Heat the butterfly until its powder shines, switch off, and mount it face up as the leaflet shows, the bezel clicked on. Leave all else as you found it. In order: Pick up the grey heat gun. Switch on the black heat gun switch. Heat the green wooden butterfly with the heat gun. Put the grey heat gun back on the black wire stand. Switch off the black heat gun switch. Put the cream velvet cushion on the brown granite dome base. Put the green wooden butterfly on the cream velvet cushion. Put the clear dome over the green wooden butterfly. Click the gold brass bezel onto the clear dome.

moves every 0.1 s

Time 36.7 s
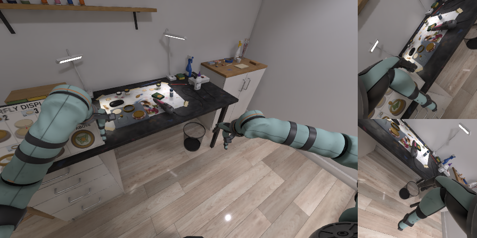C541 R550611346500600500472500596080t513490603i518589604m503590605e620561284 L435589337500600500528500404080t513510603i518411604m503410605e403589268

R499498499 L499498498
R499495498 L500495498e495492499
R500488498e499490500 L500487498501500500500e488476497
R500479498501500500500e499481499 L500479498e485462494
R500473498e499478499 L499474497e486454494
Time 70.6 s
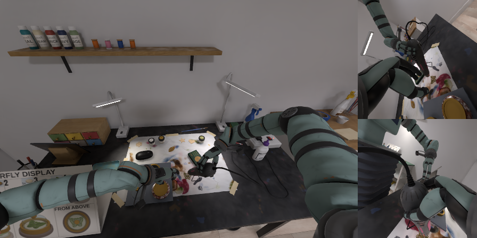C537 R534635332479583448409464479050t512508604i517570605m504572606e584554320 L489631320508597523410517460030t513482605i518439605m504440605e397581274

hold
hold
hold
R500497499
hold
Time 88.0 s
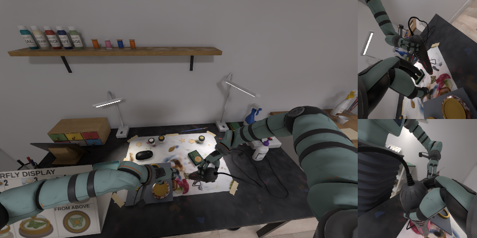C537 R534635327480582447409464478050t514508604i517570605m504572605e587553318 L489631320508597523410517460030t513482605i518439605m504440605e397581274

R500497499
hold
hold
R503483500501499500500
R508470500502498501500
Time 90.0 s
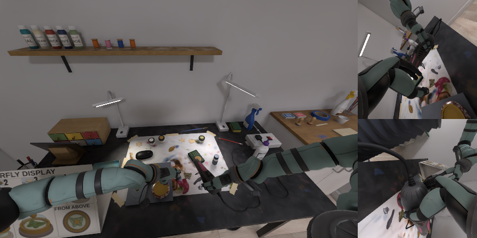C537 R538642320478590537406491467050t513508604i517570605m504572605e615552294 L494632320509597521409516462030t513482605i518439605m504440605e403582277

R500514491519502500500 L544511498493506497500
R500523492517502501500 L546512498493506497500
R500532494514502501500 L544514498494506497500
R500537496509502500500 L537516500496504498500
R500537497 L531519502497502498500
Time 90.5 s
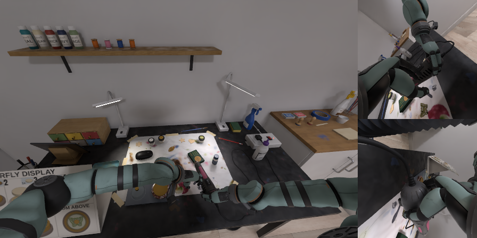C537 R538658318481576562405501470050t513508604i517570605m504572605e620576280 L519641319515599507406516470030t513482605i518439605m504440605e423584285

R499529497 L525521504499501499500
R498518498 L520522504
R499511498 L516519504
R499507498 L512515503
R500503498 L506508501
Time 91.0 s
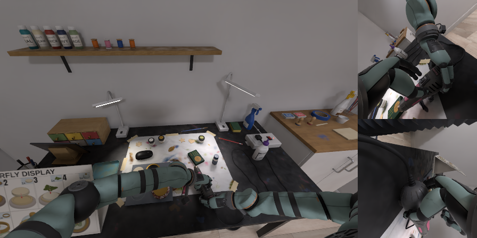C537 R538669318481576563405501470050t513508604i517570605m504572605e618586276 L530652321516599505406517471030t513482605i518439605m504440605e439590284

L501502499
hold
hold
L499500498500500499500
R499498499 L498502498500501499500
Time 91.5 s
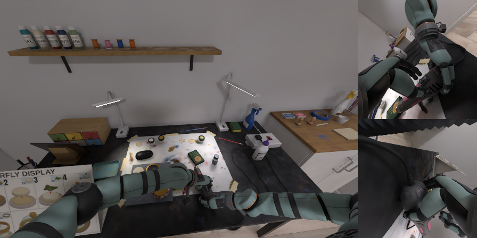C537 R538669318481575563405501470050t513508604i517570605m504572605e618587276 L531654322516599505406517471030t513482605i518439605m504440605e439591284

L498503498
L499503498
L499503499
L499504499
L499504498
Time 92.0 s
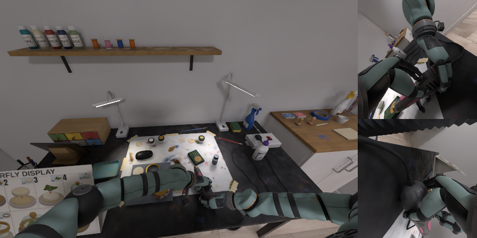C537 R538669318481575563405501470050t513508604i517570605m504572605e617587276 L530656322517598505406518472030t513482605i518439605m504440605e440592283

L499504498
L499498499
hold
hold
hold
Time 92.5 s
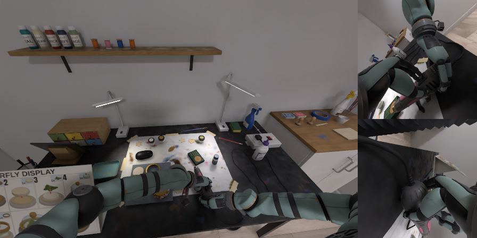C537 R538669318481576563405501470050t513508604i517570605m504572605e617587276 L530656322517598505406518472030t513482605i518439605m504439605e440592283

hold
hold
Rt501525496i500484498m500490498 L493484496
Rt501500500i500499500m500499500 L487469494
Rt500499500i500501500m500501500 L480460494
Rt500499500i500501500m500501500 L472457493500499500500
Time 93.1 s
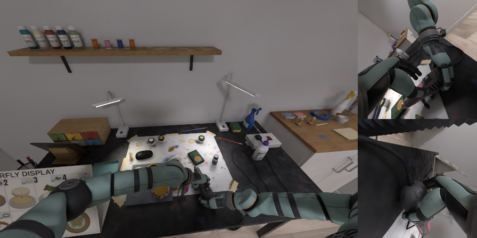C537 R537669318481575563405501470053t514506604i517571605m504573605e617587276 L526648321517598506406517472030t513482605i518439605m504439605e431587285

Rt499499500i500502500m500502500 L464459493499497500500
Rt499499500i500502500m500503500 L457465494499496500500
Rt499492499i500508500m500508500 L453470494499495500500
Rt499487499i500513500m500513500 L452473495499495500500
Rt500490500i500511500m500510500 L451473495499495499500
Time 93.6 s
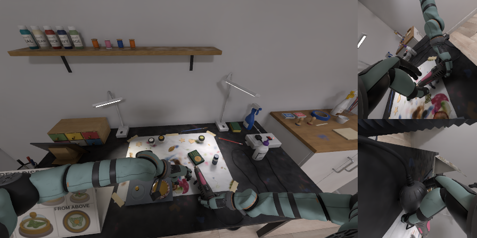C537 R538669318481575563405501470070t513498604i517580606m504581605e618587276 L502628318516598507408518464030t513482605i518439605m504440605e406576282

R500497497t500496501i500504500m500504500 L451473495500495500500
R503488490t500501501m500499500 L451473495500495500500
R505478483500501500500m500497500 L452474495499495500500
R505472482497505501500t500502500 L451473494499495500500
R503470485495509502500 L451473494499495500500
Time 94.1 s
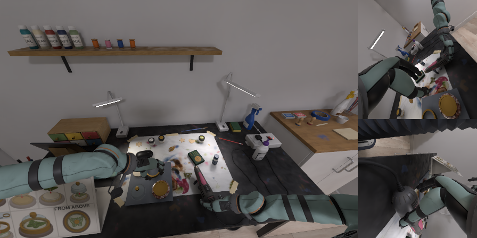C537 R540662312483577562404500473077t513494605i517584606m504584605e622580273 L476614317516598509413518455030t513482605i518439605m504440605e385563269

R500476494493512503500 L451473495499495500500
R498483503492514503500 L451473496500495500500
R497487507492515503500 L451474496500495500500
R497489508492515503500 L451474496499495500500
R497489507492515504500 L452473495499495500500
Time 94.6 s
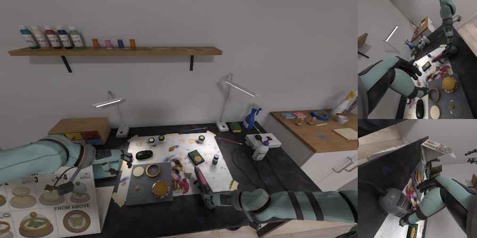C537 R540653313493585553400492500076t513495604i517584606m504584605e624576273 L449601315515598510417518447030t513482605i518439605m504440605e371550250

R497489507492515504500 L452473495500495500500
R497489507492515503500 L451473495500495501500
R497489508492515503500 L451474495499495501500
R497489508492515503500 L453474496499495500500
R497489508492515503500 L456475496500495500500
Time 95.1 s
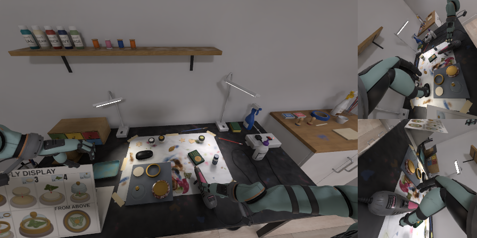C537 R538648317501592540405488530076t513495604i517584606m504584605e623576275 L423587313514599511423517439030t513482605i518439605m504440605e366542231

R497489508492515503500 L464480496500496500500
R497489508492515503500 L475485497500497500500
R498490508492515503500 L487492499
R498489509492515503500 L496497499
R498489509492514503500
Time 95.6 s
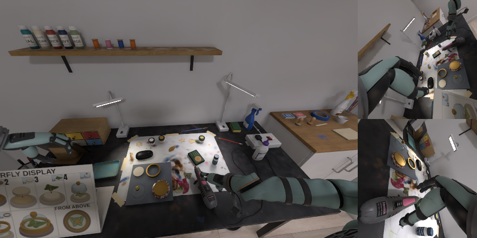C537 R537643322505597523419490557076t513495604i517584606m504584605e621578278 L411581313513598511426518435030t513482605i518439605m504440605e366539225

R498489508492514504500e496499509
R498489507492515504500
R498489508492515503500
R498490508492514503500
R498491507492513503500
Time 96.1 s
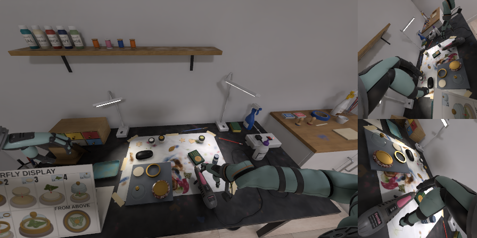C537 R536638326502600507438496579076t513495604i517584606m504584605e619578283 L411581313513598511426517435030t513482605i518439605m504440605e366539225

R499492505494511502500
R500494504496508501500
R500496501
hold
hold
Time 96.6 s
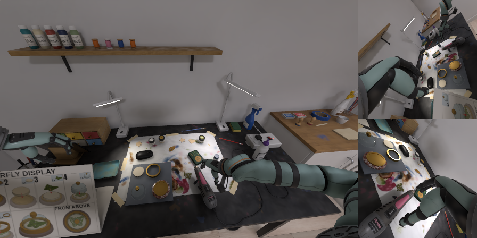C537 R535635328500600500448500586076t513495604i517584606m504584605e617578285 L411581313513598511426517435030t513482605i518439605m504440605e366539225

hold
hold
R500499500
R501500500 L501498500
hold
L501499499
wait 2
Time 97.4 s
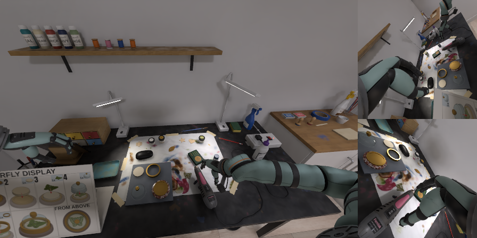C537 R535636328500600500448500585076t513495604i517584606m504584605e617578285 L412581313513598511426517435030t513482605i518439605m504440605e366539225

R487500503t500501500i500499500m500499500
R472503507500499500500
R461504510500498500500
R454505512
R451505512501498501500
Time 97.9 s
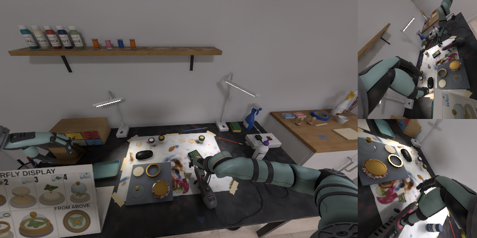C537 R520638333501600499447501585074t513496604i517583606m504583605e604591294 L412581313513599511426517435030t513482605i518439605m504440605e366539225

R451505511501497501500
R452505511 L501498498
R452505511500498500500
R452505512501498501500
R452505512501498501500
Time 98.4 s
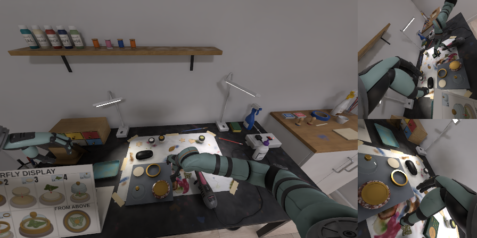C537 R493642340500600499443501582074t513496604i517583606m504583605e579601304 L412581313513598511426517435030t513482605i518439605m504440605e366539225

R452506512501498501500e453502513
R452506512501498501500
R452505512501498501500
R452505513500498501500
R452505513500498501500
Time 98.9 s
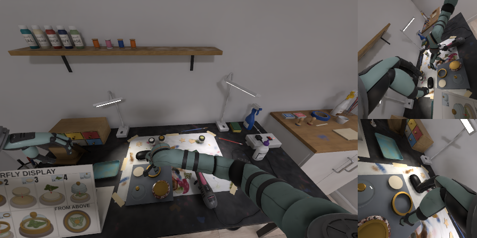C537 R466646347500600499440501580074t513496604i517583606m504583605e552601310 L412581313513598511426517435030t513482605i518439605m504440605e366539225

R454506512501498501500
R458510511501498501500
R466515509501498501500
R481518505
R495519502
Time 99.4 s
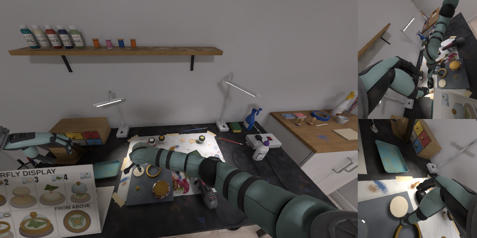C537 R446653352501600499437501578074t513496604i517583606m504583605e529596308 L412581312513598511426517435030t513482605i518439605m504440605e367539225

R502511501
hold
hold
R501499499
R501501499
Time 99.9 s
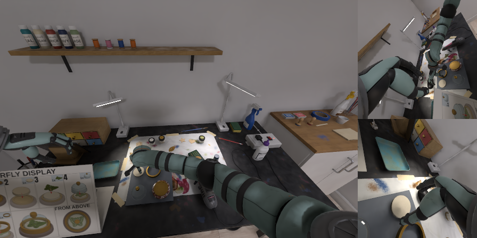C537 R445657353500600500437500578074t513496604i517583606m504583605e527597307 L412581312513598511426517435030t513482605i518439605m504440605e366539225

R502510500
R502520501
R502523501501500500500
R501522500
R501518500
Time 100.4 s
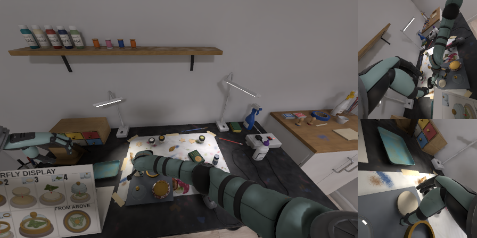C537 R445668353500600500437500578074t513496604i517583606m504583605e522598303 L412581312513598511426517435030t513482605i518439605m504440605e366539225

R501512500e487495495
R502505499e492495498
Re497498499
R502498499
hold
hold
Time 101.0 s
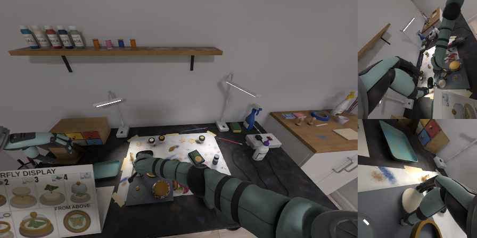C537 R445672354500600500437500578074t513496604i517583606m504583605e519597302 L412581313513598511426517435030t513482605i518439605m504440605e366539225

hold
hold
R502497498
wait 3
Rt500506500i500496500m500495500
hold
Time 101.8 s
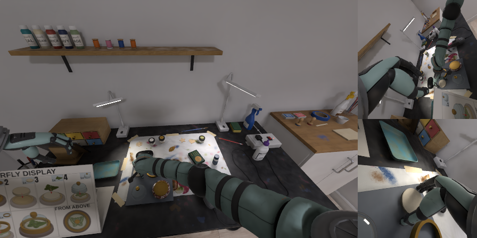C537 R446671354500600500437500578072t513497604i517582606m504582605e519597302 L412581313513598511426517435030t513482605i518439605m504440605e366539225

Rm500495500
Rt500505500i501497500m500495500
Rt500505500i501497500m500495500
Rt500505500i500497500m500495500
Rt500505500i500497500m500495500
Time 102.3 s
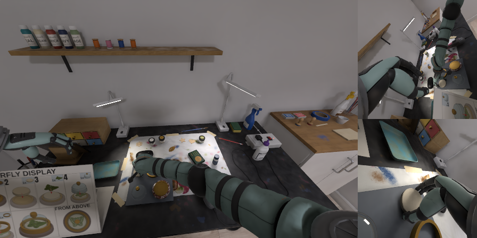C537 R446671354500600500437500578058t513505604i518576606m504575605e519597302 L412581313513598511426517435030t513482605i518439605m504440605e366539225

Rt500499500i500497500m499500500
Rt500499500i500496500m500501500
Rt500503500i500501500m500499500
Rt500509500i500499500m500497500
hold
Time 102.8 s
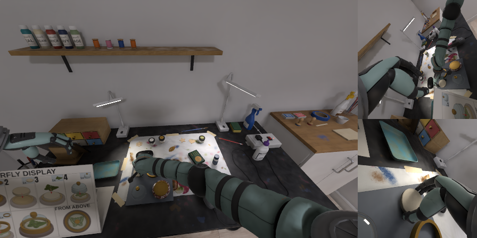C537 R446671354500600500437500578057t513504604i518575606m503574605e519597302 L412581313513598511426517435030t513482605i518439605m504440605e366539225

Rt500507500i500497500
Ri500496500
Rm500496499
hold
hold
R502483499
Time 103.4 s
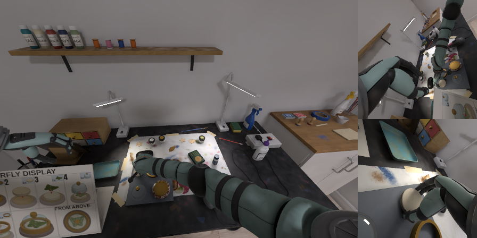C537 R446671353500600500437500578056t513506604i518575605m503574605e519597302 L412581313513598511426517435030t513482605i518439605m504440605e366539225

R503468498
R507460496
R513458492
R526472482
R538489474e548513505
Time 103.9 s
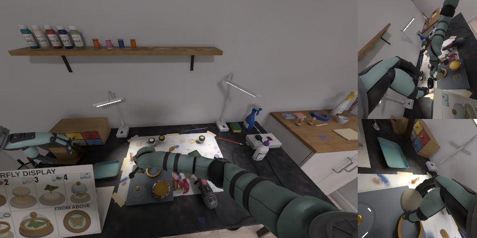C537 R454654348499600501437499578056t513506604i518575605m503574605e537599309 L412581312513598511426518435030t513482605i518439605m504440605e366539225

R543497470e550513500
R544499470499499500500
R544499470
R542501470
R534509476
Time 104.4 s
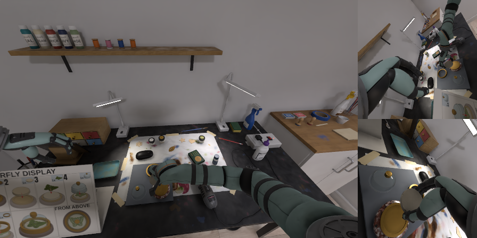C537 R476654332499600501437498577056t513506604i518575605m503574605e563605305 L412581313513598511426517435030t513482605i518439605m504440605e366539225

R525517483
R514520491
R505519496
R502512499
R501503499
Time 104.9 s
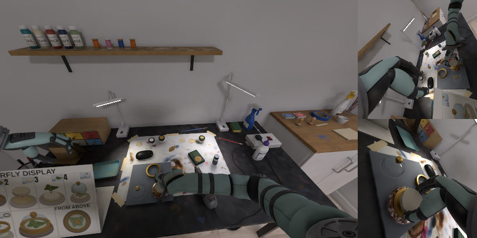C537 R481663329500600500437500577056t513506604i518575605m503574605e569609300 L412581313513598511426517435030t513482605i518439605m504440605e366539225

hold
hold
R500502501503500496500
R499506503506500493500
R499506502505500495500
R500505500502500498500
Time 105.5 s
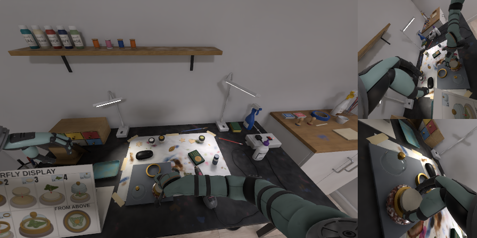C537 R480665330506600506436500577056t513506604i518575605m503574605e566610300 L412581313513598511426517435030t513482605i518439605m504440605e366539225

R501503499
R501501499e498498502
R500500499
R500499499
R499499498
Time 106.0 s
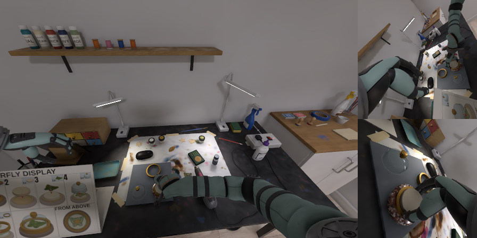C537 R480667330507600506436500577056t513506604i518575605m503574605e565610300 L412581313513598511426517435030t513482605i518439605m504440605e366539225

R499499497
hold
hold
hold
hold
hold
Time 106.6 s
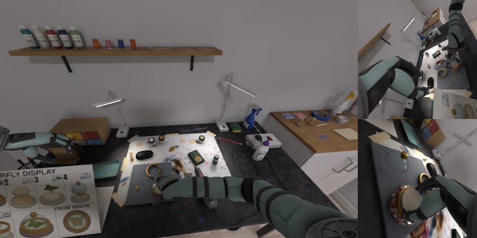C537 R479667329507600506437500577056t513506604i518575605m503574605e565611300 L412581313513598511426517435030t513482605i518439605m504440605e366539225

R500499500
hold
Ri499497500m501497500
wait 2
Rt500503500i500499500m500499500
R501498499t501500500i501500500m499500500
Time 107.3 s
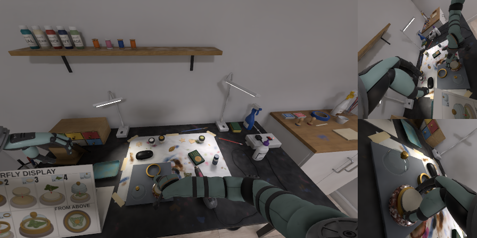C537 R479667329507600506436500577056t512505604i517575605m503574605e564611300 L412581313513598511426517435030t513482605i518439605m504440605e366539225

R501497499t500499500i500501500m500501500
R501496499t500498500i500502500m500502500
R501495500t500498500i500503500m500503500
R501493500t500497500i500503500m500503500
R501487499t500493500i500506500m500506500
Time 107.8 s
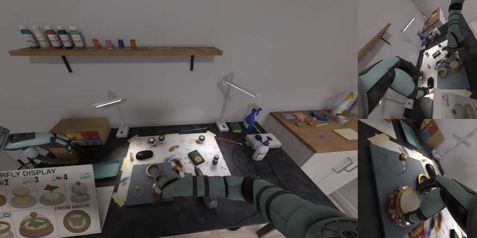C537 R479665329507600506436500577063t513502604i518578605m503577605e565610300 L412581313513598511426517435030t513482605i518439605m504440605e366539225

R501481499t500494500i500504500
R502478500
R502478500
R501481499
R500486499e499495506
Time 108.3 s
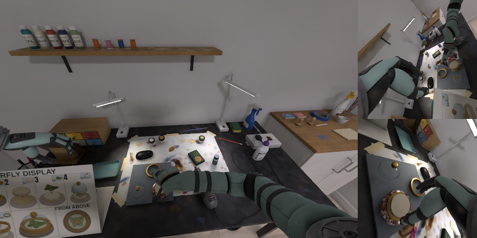C537 R479654329507600506436500577072t513497604i518581605m503582605e566608302 L412581313513598511426517435030t513482605i518439605m504440605e366539225

R501492500
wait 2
R501499499
hold
Ri499501500m500495500
Rt500497500i498504500m500479494
Rt500495499i496506499m501461477
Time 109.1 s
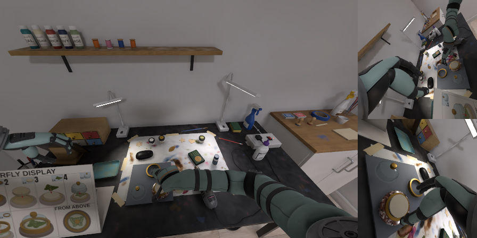C537 R479653329507600506436500577070t513496604i517583605m503575604e566607303 L412581313513598511426517435030t513482605i518439605m504440605e366539225

Rt500494499i496506498m502462464
Rt500495499m502477468
Rm501492481
hold
Ri500503499m500499494
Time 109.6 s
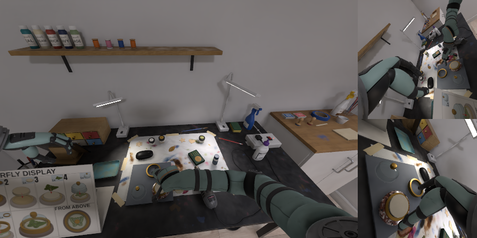C537 R479653329507600506436500577060t512489603i513586605m505537567e566607303 L412581313513598511426517435030t513482605i518439605m504440605e366539225

R502498500500501500500t500503501i499497501
R509498504500505501500t500508501i499492496
R518498509500510501500t501510498i500488492
R526498514499514502500t500511493i500489488
R530498516499517502500t500512488i501491489
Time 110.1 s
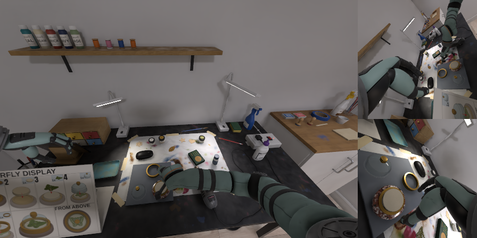C537 R484653332506600505445499584045t513498604i513575600m505537562e570608301 L412581313513598511426517435030t513482605i518439605m504440605e366539225

R532498516500518502500t500510488i501492493
R531498516500518502500t500510492i500497497e515500494
R531498516499518502500t500504496i500497499
R531498517499518502500t500503499
R532498517500518501500
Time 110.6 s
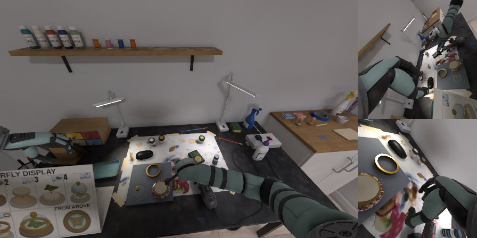C537 R503653342502600501480500598026t513512591i513566591m505537562e579609297 L412581313513598511426517435030t513482605i518439605m504440605e366539225

R531499516500518501500t500504499i500497499m500500498
R528507514500516502500t500501500i500499500m500500501
R523516511500513501500t500503499i500497499m500500499e505501496
R513520506500508500500t500499500i500501500m500500501
R504520502
